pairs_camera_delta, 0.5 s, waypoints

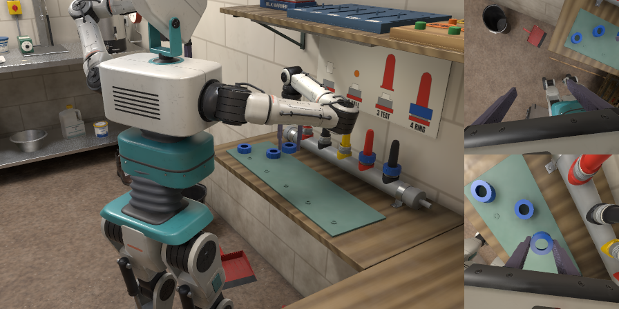R 205 -29 1575, 1 91 42, 99 6 -16, 53. L -213 -295 1589, 1 91 42, 85 21 -49, 128. Base. Camera 718, -1 -91 -42

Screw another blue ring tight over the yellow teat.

R: position x=+31 y=-97 z=-50 rotation rx=-0.5 ry=-30.6 rz=-14.1 grip=-7 | L: position x=+0 y=+0 z=+0
